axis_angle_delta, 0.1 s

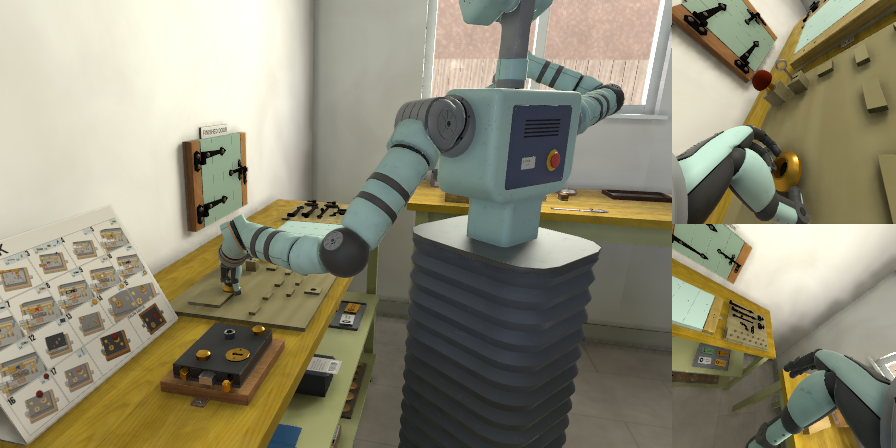R 366 -424 415, 0 0 -100, 100 0 0, 81, tips 13 -10 103, 18 89 104, 3 90 105. L 376 501 3, 2 0 -100, -100 8 -2, 28, tips 13 -11 91, 13 -68 91, 5 -36 62. Base. Camera -632 953 478, 77 -59 -27, -60 -80 2

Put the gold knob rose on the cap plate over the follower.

right position: 0.0 0.0 0.0
left position: 0.0 0.0 0.0; gripper: 2.2; thumb: 0.0 -0.5 0.0; index: 0.0 0.5 0.0; middle: 0.0 0.0 0.0
base: 0.0 0.0 0.0
